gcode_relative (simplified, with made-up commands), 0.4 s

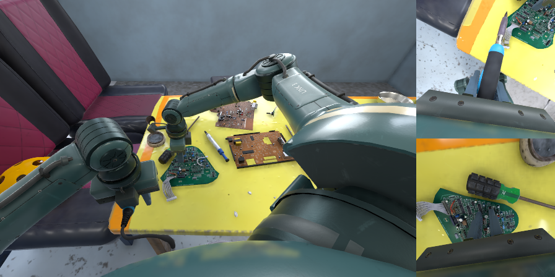R 501 -286 622, 1 0 -100, 81 -59 0, 16. L 351 -78 761, 9 -3 -100, -44 -90 -1, 27. Base. Head -42 44. Camera 90 -55 1165, 53 -48 -70, -67 -74 0

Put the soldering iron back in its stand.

T1 G91 G1 X-4.6 Y-13.6 Z34.2 A0.0 B0.0 C0.0 S43.8
T2 G91 G1 X0.0 Y0.0 Z0.0 A0.0 B0.0 C0.0 S0.3
